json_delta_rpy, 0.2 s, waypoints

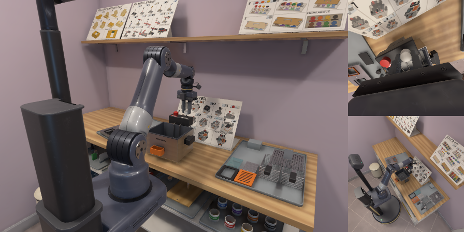R 608 89 217, 0 0 -100, -12 -99 0, 29. Base. Camera -381 -502 563, 78 54 -31, 57 -82 0

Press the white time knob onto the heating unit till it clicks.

{"arm": {"position": {"x": 0.0, "y": -0.3, "z": -5.0}, "grip": 0.01}, "base": {"forward": 0.0, "left": 0.1, "turn_left": 0.0}}
